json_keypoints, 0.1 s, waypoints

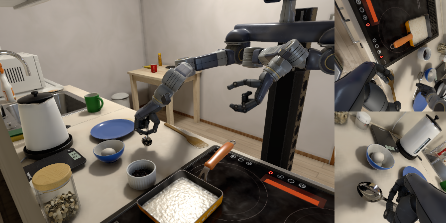R 702 -224 47, 0 0 -100, 71 -70 0, 0, tips 18 36 106, 20 51 108, 6 43 69, -10 41 62, -22 40 56. L 492 14 192, 47 -85 -22, -31 -39 87, 50, tips 15 -14 124, 24 -79 125, 6 -79 125, -10 -40 66, -21 -39 60. Camera 1151 387 447, -63 -68 -38, -72 69 -6
{"right": {"points": [701.9, -224.0, 166.5, 695.2, -216.6, 46.5, 709.4, -230.6, 46.5], "thumb": [17.8, 36.3, 106.3], "index": [20.0, 50.9, 107.6], "middle": [6.4, 43.3, 69.3], "ring": [-10.2, 40.6, 61.6], "little": [-21.6, 40.3, 55.6]}, "left": {"points": [434.8, 116.0, 218.3, 480.8, -0.2, 222.7, 502.6, 27.3, 162.1], "thumb": [15.0, -14.2, 124.2], "index": [23.9, -79.0, 125.4], "middle": [6.0, -79.5, 125.3], "ring": [-9.7, -39.8, 65.8], "little": [-20.8, -39.0, 59.5]}}

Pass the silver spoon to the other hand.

{"right": {"points": [702.8, -223.1, 172.7, 695.7, -215.7, 52.7, 710.0, -229.6, 52.7], "thumb": [18.4, 40.0, 104.6], "index": [19.8, 47.0, 105.5], "middle": [6.4, 43.3, 69.5], "ring": [-10.3, 40.7, 61.7], "little": [-21.2, 40.3, 55.6]}, "left": {"points": [434.9, 116.0, 218.1, 480.9, -0.2, 222.7, 502.9, 27.4, 161.7], "thumb": [15.2, -13.4, 124.4], "index": [23.8, -79.1, 125.5], "ring": [-9.8, -40.6, 65.7], "little": [-20.6, -39.0, 58.7]}}
